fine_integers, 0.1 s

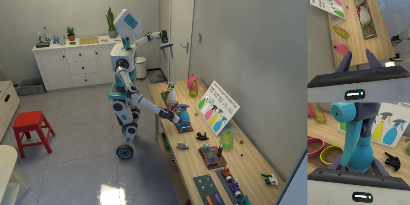R 609 -537 68, 71 44 -55, 52 -85 -1, 86. L 476 138 310, 26 -42 -87, -96 -17 -20, 56. Base. Camera 439 -1979 1239, -5 82 -57, 100 5 -2
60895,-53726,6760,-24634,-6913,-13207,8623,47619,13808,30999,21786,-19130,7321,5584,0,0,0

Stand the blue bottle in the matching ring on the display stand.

60882,-53697,6660,-24639,-6918,-13215,9922,47615,13808,30992,21785,-19129,7319,5584,-3,4,-1
